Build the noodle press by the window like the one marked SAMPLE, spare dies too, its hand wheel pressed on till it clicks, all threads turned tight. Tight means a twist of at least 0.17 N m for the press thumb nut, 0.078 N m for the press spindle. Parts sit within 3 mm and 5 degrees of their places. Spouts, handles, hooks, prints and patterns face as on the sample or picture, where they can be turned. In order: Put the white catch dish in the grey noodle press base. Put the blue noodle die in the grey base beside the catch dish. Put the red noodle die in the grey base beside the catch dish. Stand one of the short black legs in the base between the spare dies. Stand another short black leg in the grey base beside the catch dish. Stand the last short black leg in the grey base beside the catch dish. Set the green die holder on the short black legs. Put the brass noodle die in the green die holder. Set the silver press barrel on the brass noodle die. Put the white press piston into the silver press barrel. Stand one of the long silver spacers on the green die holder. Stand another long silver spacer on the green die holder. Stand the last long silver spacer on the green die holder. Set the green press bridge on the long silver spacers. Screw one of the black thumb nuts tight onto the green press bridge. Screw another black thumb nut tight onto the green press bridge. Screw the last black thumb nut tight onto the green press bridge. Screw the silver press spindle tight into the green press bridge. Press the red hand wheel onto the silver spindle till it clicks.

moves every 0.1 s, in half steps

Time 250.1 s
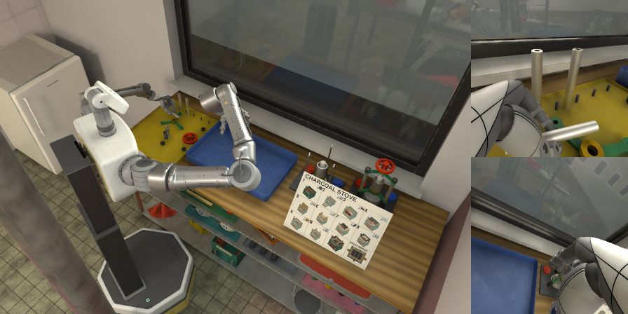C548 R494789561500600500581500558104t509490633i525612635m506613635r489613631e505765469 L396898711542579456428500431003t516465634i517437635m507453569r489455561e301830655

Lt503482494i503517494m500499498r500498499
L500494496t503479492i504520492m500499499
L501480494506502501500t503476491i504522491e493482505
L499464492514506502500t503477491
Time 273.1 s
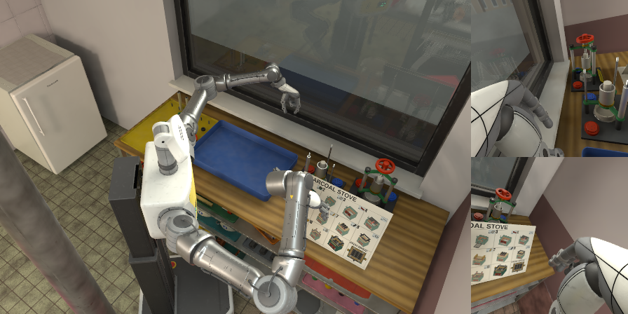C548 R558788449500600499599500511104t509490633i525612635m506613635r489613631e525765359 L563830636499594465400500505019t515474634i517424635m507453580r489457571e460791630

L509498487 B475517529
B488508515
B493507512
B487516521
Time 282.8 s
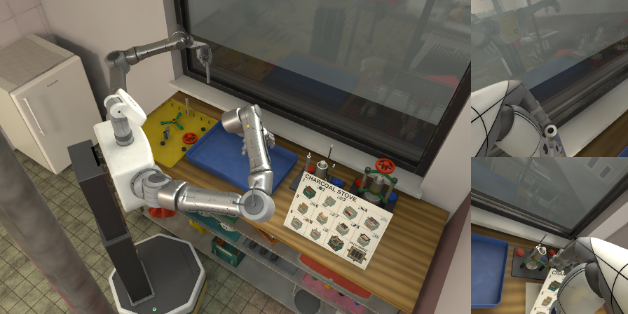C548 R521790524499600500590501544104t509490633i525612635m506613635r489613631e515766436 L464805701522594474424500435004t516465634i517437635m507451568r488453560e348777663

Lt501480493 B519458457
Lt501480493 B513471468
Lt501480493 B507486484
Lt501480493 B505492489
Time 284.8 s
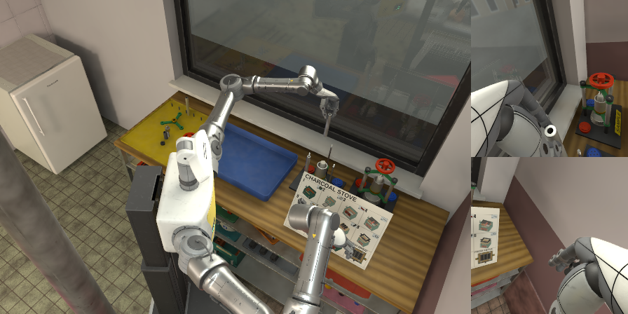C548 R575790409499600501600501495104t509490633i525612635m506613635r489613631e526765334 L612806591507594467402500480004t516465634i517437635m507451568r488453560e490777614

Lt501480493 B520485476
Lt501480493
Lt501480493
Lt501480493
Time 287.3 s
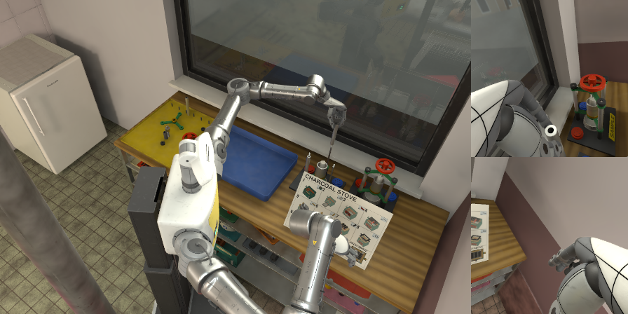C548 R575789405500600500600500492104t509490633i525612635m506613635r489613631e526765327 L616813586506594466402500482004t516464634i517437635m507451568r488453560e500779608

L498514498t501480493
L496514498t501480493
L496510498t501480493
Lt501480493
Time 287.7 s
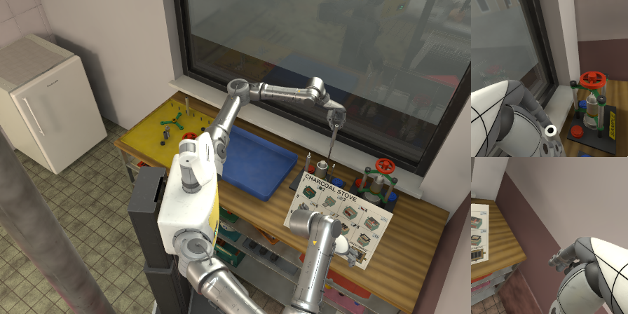C548 R575789405500600500600500492104t509490633i525612635m506613635r489613631e526765327 L617816586506594466402500482004t516464634i517437635m507451568r488453560e500781608

L496498498t501480493
Lt501480493
Lt501480493
Lt501480493
L496498496t501480493
L496500496t501480493
L496504498t501480493
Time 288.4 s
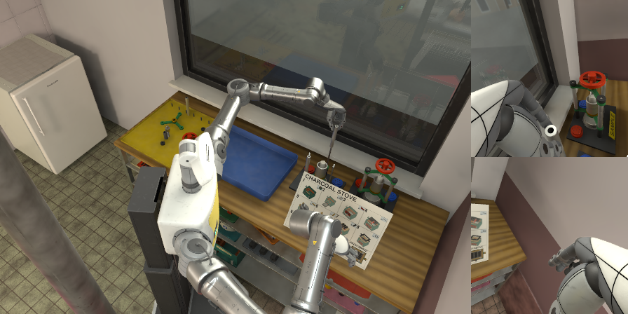C548 R575789405500600500600500492104t509490633i525612635m506613635r489613631e526765327 L616816586506594466402500482004t516464634i517437635m507451568r488453560e500781608

L496508498t501480493i503517494
L498508498t501480493
L498504498t501480493
Lt501480493i503518493
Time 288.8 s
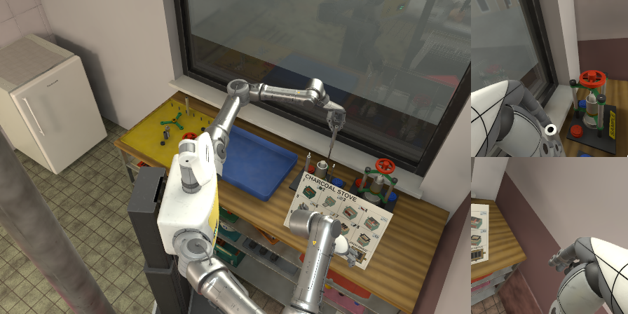C548 R575789404500600500600500492104t509490633i525612635m506613635r489613631e526765327 L617817586507594466402501482004t516464633i517436635m507451568r488453560e500781608

Lt501480493
Lt501481493
L496504498t501481493
L496500498t501480493
L498494498t501481493
L498498498t501481493
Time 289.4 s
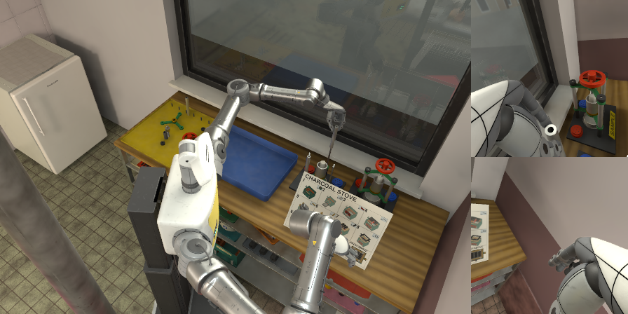C548 R575789405500600500600500492104t509490633i525612635m506613635r489613631e526765327 L617817586506594466402500482004t516464633i517436635m507451568r488453560e500781608

L498504498t501481493
L496504498t501481493
L496504498t501481493
Lt501481493
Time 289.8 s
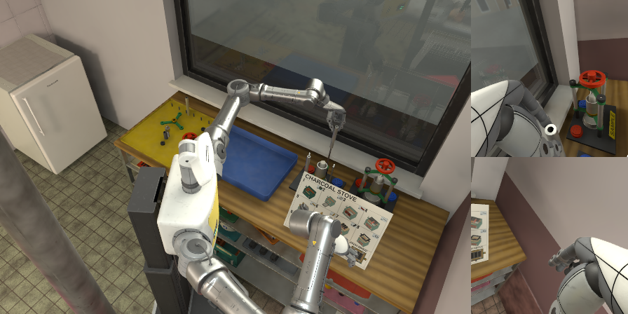C548 R575789404500600500600500492104t509490633i525612635m506613635r489613631e526765327 L617818585507594466402501482003t516464633i517436635m507451568r488453560e500781608

Lt501481493
Lt501481493
L498500500t501481493
L498494500t501481493
L498498498t501481493
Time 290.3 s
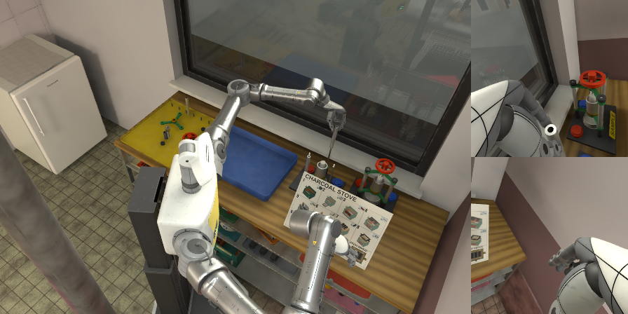C548 R575789405500600500600500492104t509490633i525612635m506613635r489613631e526765327 L617817586506594466402500482004t516464633i517436635m507451568r488453560e500782608

L496504498t501481493
L496504498t501481493
L496504498t501481493
Lt501481493
Lt501481493
Lt501481493
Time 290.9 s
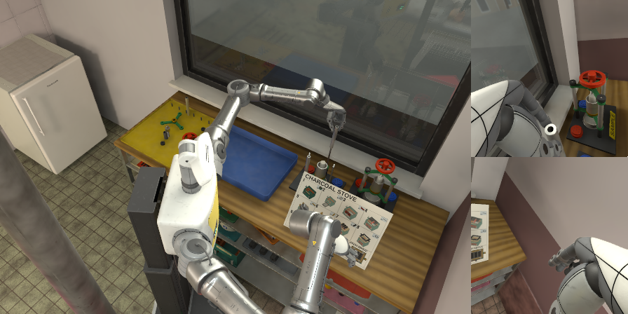C548 R575789404500600500600500492104t509490633i525612635m506613635r489613631e526765327 L617818586507594466402501482003t516464633i517436635m507451568r488453560e500782608

L496498500t501481493
L496488500t501481493
L498486498t501481493
Lt501481493
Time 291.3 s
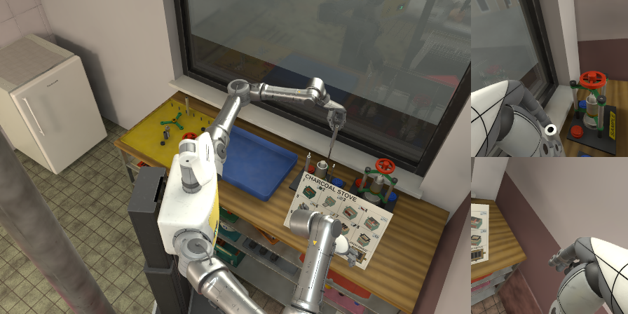C548 R575789405500600500600500492104t509490633i525612635m506613635r489613631e526765327 L617816586506594466402500482004t516464633i517436635m507451568r488453560e500781608

Lt501481493
Lt501481493
Lt501481493
Lt501481493
Lt501481493
L498504498t501481493
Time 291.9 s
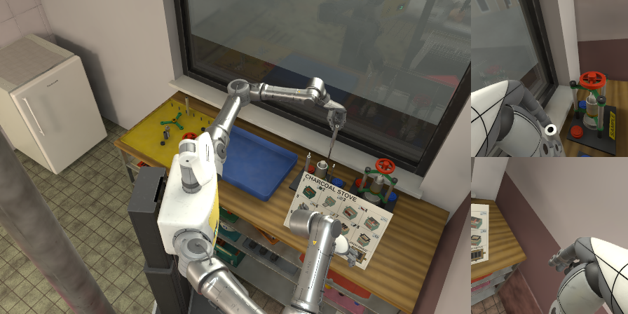C548 R575789405500600500600500492104t509490633i525612635m506613635r489613631e526765327 L617816586506594466402500482004t516464633i517436635m507451568r488453560e500781608

L496512498t501481493
L496512500t501481493
L496504500t501481493
Lt501481493
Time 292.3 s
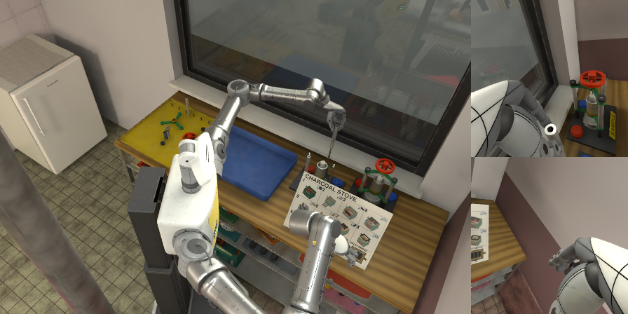C548 R575789404500600500600500492104t509490633i525612635m506613635r489613631e526765327 L617818586507594466402501482003t516464633i517436635m507451568r488453560e500782608

L498504498t501481493
Lt501481493
L498500498t501481493
L498494500t501481493
L498498500t501481493
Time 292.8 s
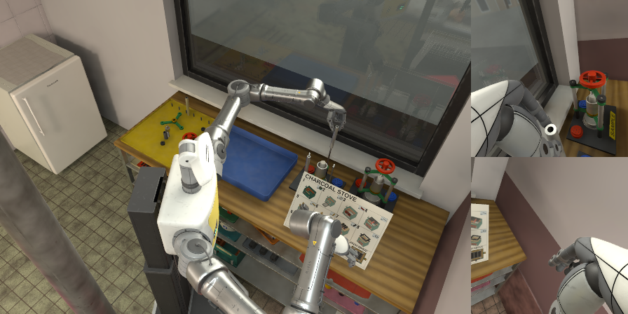C548 R575789405500600500600500492104t509490633i525612635m506613635r489613631e526765327 L617817586506594466402500482004t516464633i517436635m507451568r488453560e501782608

L496504500t501481493
L496504498t501481494
L496504498t501481494
Lt501481493
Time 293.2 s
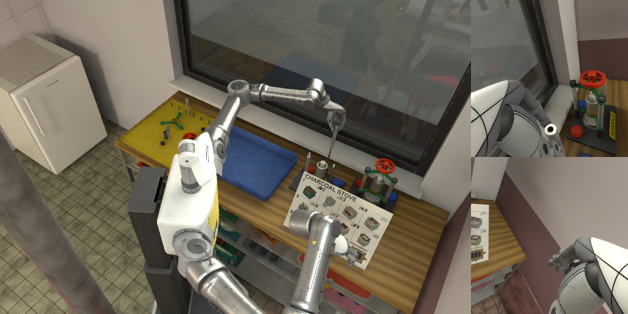C548 R575789404500600500600500492104t509490633i525612635m506613635r489613631e526765327 L617818586507594466402501482004t516464633i517436635m507451568r488453560e500782608

Lt501481493
Lt501481493
L496500500t501481493
L496494500t501481493
L498498500t501481493
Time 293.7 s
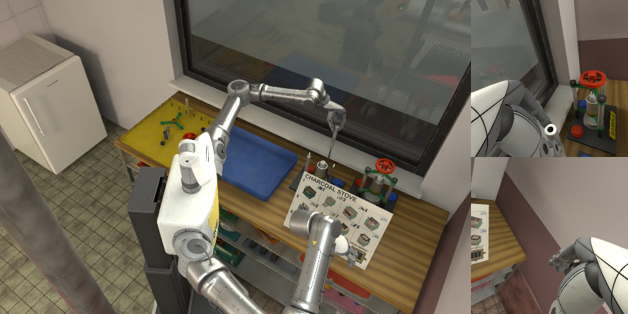C548 R575789405500600500600500492104t509490633i525612635m506613635r489613631e526765327 L617817586506594466402500482004t516464633i517436635m507451568r488453560e500782608

L498504498t501481493
Lt501481493
L496504498t501481494
Lt501481494
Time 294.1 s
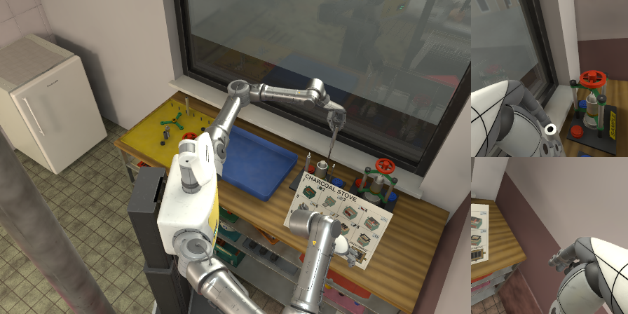C548 R575789404500600500600500492104t509490633i525612635m506613635r489613631e526765327 L617818586507594466402501482003t516464633i517436635m507451568r488453560e501782608

Lt501481493
Lt501481493
L498498500t501481493
L496488500t501481493
L496486498t501481493
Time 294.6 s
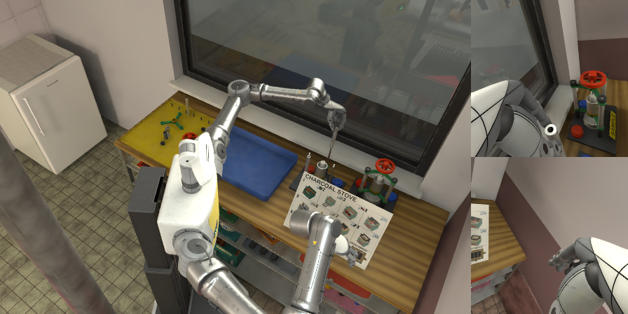C548 R575789405500600500600500492104t509490633i525612635m506613635r489613631e526765327 L617817586506594466402500482004t516464633i517436635m507451568r488453560e501782608

Lt501481493
Lt501481493
Lt501481493
Lt501481493
Lt501481493
L498498498t501481493
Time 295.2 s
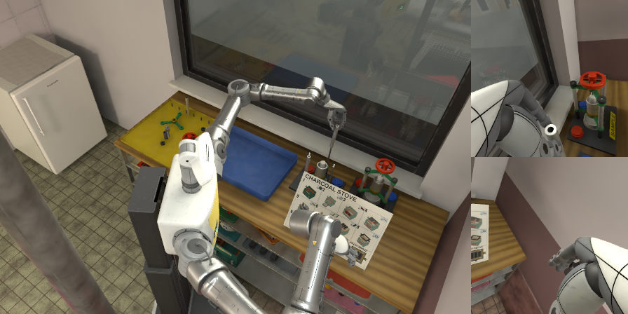C548 R575789405500600500600500492104t509490633i525612635m506613635r489613631e526765327 L617816586506594466402500482004t516464633i517436635m507451568r488453560e501781608

L496504498t501481493
L496512498t501481493
L496510498t501481493
Lt501481493
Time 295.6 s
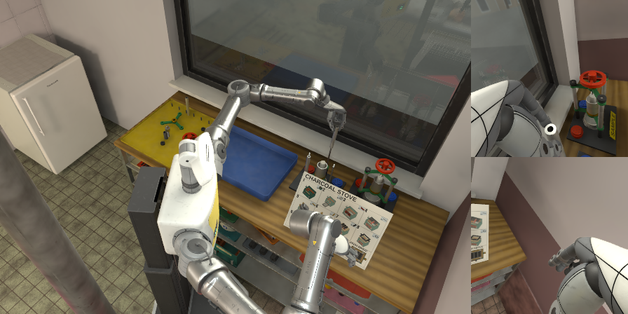C548 R575789405500600500600500492104t509490633i525612635m506613635r489613631e526765327 L617818586507594466402501482003t516464633i517436635m507451568r488453560e500782608

Lt501481494
Lt501481494
Lt501481493
L498500498t501481493
L498494498t501481493
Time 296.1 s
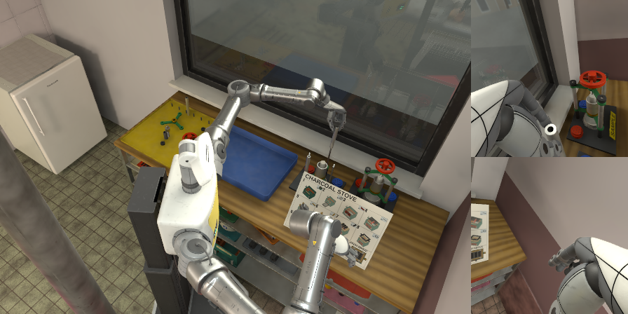C548 R575789405500600500600500492104t509490633i525612635m506613635r489613631e526765327 L617817586506594466402500482004t516464633i517436635m507451568r488453560e501782608

L498496498t501481493
L498504498t501481493
L496504498t501481493
Lt501481493
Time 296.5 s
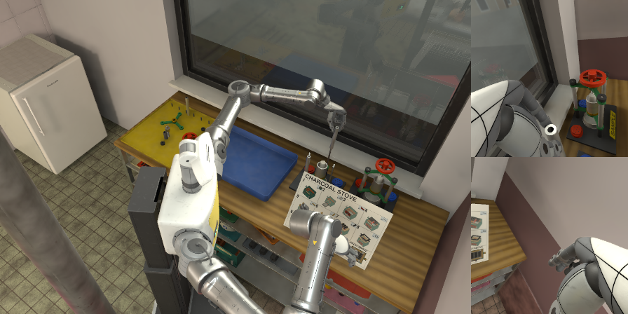C548 R575789405500600500600500492104t509490633i525612635m506613635r489613631e526765327 L617818586506594466402500482004t516464633i517436635m507451568r488453560e501783608

Lt501481493
Lt501481493
Lt501481493
L496510500t501481493
L494524499t501481493
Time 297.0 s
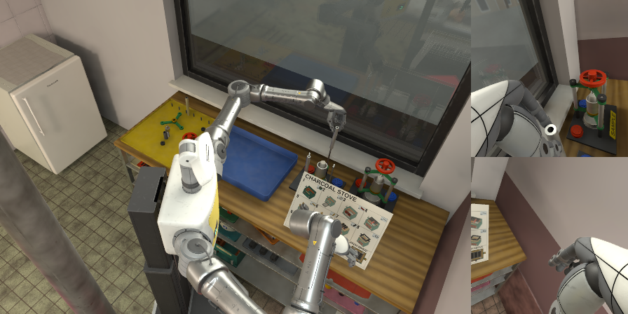C548 R575789405500600500600500492104t509490633i525612635m506613635r489613631e526765327 L617819586506594466402500482004t516464633i517436635m507451568r488453560e500783608

L494546499498502498500t501481493
L492562497498502496500t501481493
L492574497500500496500t501481493
L494576497t501481493e498532500
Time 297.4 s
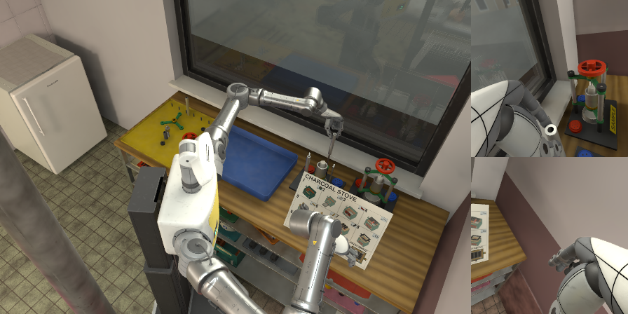C548 R575789405500600500600500492104t509490633i525612635m506613635r489613631e526765327 L616832586508594466401502483004t516464633i517436635m507451568r488453560e498788609

L496576498500500498500t501481493
L496574498t501481493
L496566498t501481493
L498554500t501481493i503519493
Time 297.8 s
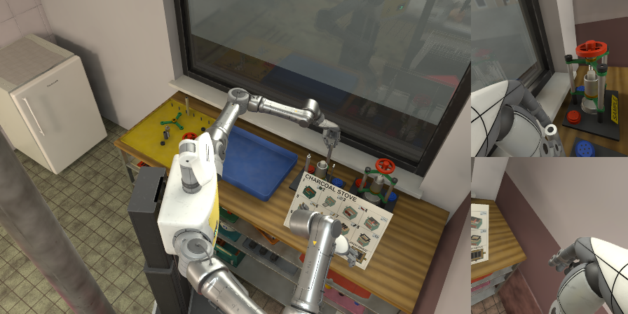C548 R575789405500600500600500492104t509490633i525612635m506613635r489613631e526765327 L616848586508594466401503483004t516464633i517436635m507451568r488453560e498795608

L496538498t501481493
L496524498t501481494
L496510498t501481493
Lt501481493
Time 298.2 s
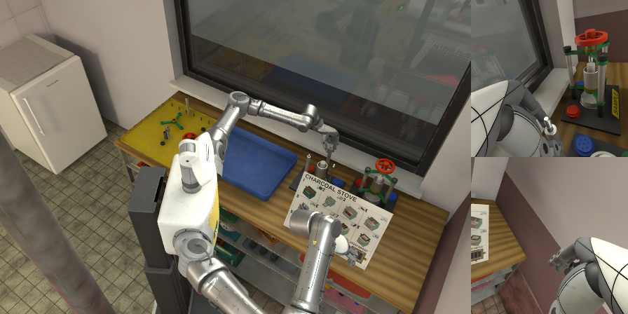C548 R575789405500600500600500492104t509490633i525612635m506613635r489613631e526765327 L616854586508594466401503483003t516464633i517436635m507451568r488453560e498799608

Lt501481493
L498498498t501482493
Lt501483494i503518493
Lt500492498i501508498
Lt500500501i500499500
Lt500501500
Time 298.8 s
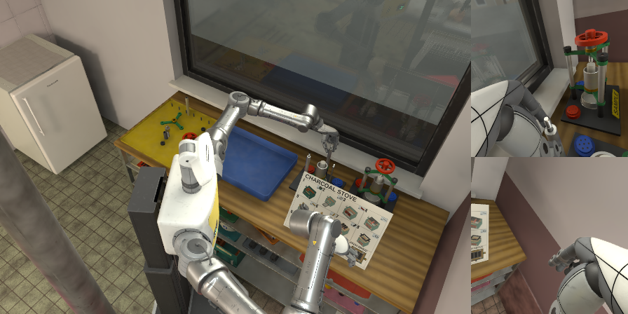C548 R575789405500600500600500492104t509490633i525612635m506613635r489613631e526765327 L616854586508594466401503483006t516465634i517434636m507451568r488453560e498799608

Li500499500
Lt500500499
Lt500501500i500498500
Lt499504500i499496500
hold
Li500497500m500500502r500501503
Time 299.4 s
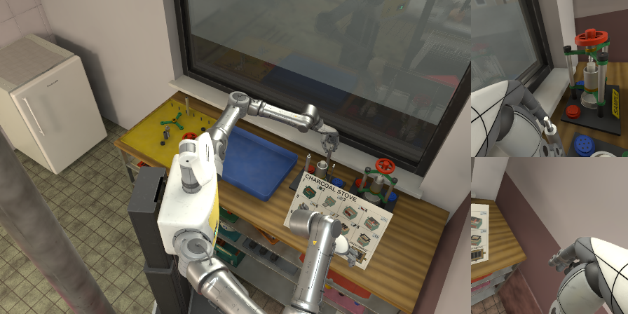C548 R575789405500600500600500492104t509490633i525612635m506613635r489613631e526765327 L616854586508594466401503483011t515469634i516430636m507451568r488453560e498799608

Lm500503505r500501505
L498486500i500499500m500500506r500501506
L498468500500502500500m500502506r501501506
L498446498500506500500t500501501m499500507r501501505
